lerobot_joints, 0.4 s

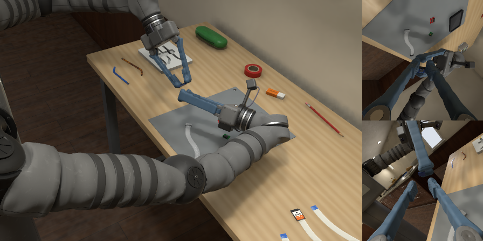R joints 59 5 -49 33 -93 128 -110, 544 55 129, -54 84 3, 69 46 -56, 26. L joints 66 50 -65 104 -98 70 76, 552 98 151, 15 -71 -69, 72 -40 56, 14. Camera 110 -704 799, 36 66 -66, 89 -46 3
{"right_j1.pos": 58.7, "right_j2.pos": 4.8, "right_j3.pos": -48.6, "right_j4.pos": 33.5, "right_j5.pos": -93.4, "right_j6.pos": 128.2, "right_j7.pos": -109.7, "right_grip.pos": 21, "left_j1.pos": 66.4, "left_j2.pos": 50.5, "left_j3.pos": -64.9, "left_j4.pos": 104.5, "left_j5.pos": -98.4, "left_j6.pos": 69.8, "left_j7.pos": 76.4, "left_grip.pos": 11}

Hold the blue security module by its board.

{"right_j1.pos": 57.8, "right_j2.pos": 5.0, "right_j3.pos": -47.3, "right_j4.pos": 35.8, "right_j5.pos": -93.0, "right_j6.pos": 125.9, "right_j7.pos": -106.6, "right_grip.pos": 21, "left_j1.pos": 66.0, "left_j2.pos": 50.5, "left_j3.pos": -64.5, "left_j4.pos": 104.5, "left_j5.pos": -97.8, "left_j6.pos": 69.3, "left_j7.pos": 75.9, "left_grip.pos": 8}
